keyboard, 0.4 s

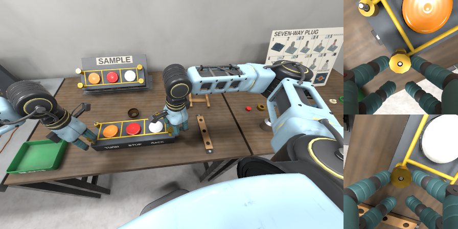R 13 431 257, 0 100 0, -50 0 87, 23, tips 19 -19 131, 19 20 132, -19 14 131, -19 -14 131. L -309 431 197, 0 100 0, 91 0 -42, 23, tips 19 18 132, 19 -21 131, -19 -14 131, -19 14 131. Base. Camera 524, 0 80 60, 100 0 0

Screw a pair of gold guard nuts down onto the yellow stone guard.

R> w1 q1 x17 thumb 0 9 -4 index 0 -14 -5 middle 0 -13 -6 ring 0 14 -6 L> q1 x17 thumb 0 -11 -4 index 0 18 -7 middle 0 17 -7 ring 0 -17 -7
